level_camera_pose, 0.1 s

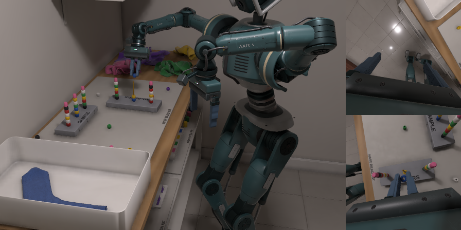R -173 637 1661, -11 86 -49, -98 -1 20, 16. L 95 528 1034, 0 100 0, -41 0 91, 110. Base. Camera 805, 0 46 89, 100 -1 0
R457659665489586451402499520016 L524632509500600500459500591110 B500500500

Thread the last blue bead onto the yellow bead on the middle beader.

R456659664489586451402499520007
